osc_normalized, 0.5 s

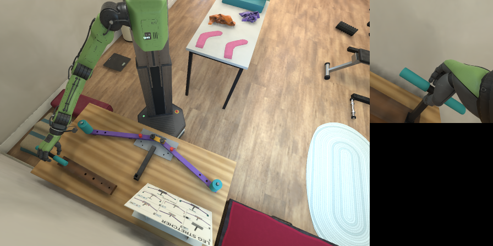R 526 -622 174, 34 -26 -91, 72 -55 42, 38, tips 15 20 124, 21 73 125, 4 73 126, -13 74 121. Base. Camera 950 -21 1139, -46 14 -88, 19 98 5

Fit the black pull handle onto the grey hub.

[0.000, 0.000, 0.000, 0.000, 0.000, 0.000, 0.58, -0.003, 0.043, 0.000, 0.000, -0.049, 0.000, 0.000, -0.059, 0.000, 0.000, -0.049, 0.000, 0.000, 0.000, 0.000]
